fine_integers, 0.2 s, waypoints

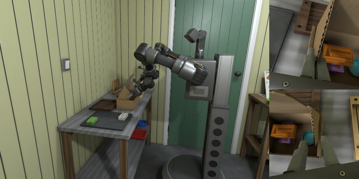R 556 -103 179, 63 18 -76, 30 -96 2, 28. L 571 101 118, 80 3 -60, 3 -100 -1, 2. Base. Camera 148 1344 522, 28 -93 -25, -96 -29 0
55627,-10290,17942,-28346,-4391,-10562,2775,57127,10117,11782,-27870,-286,-13971,206,0,0,0

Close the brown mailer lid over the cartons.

55697,-12081,20751,-27627,-6821,-9784,0,57167,10070,11823,-27832,-310,-14050,0,6,0,-3
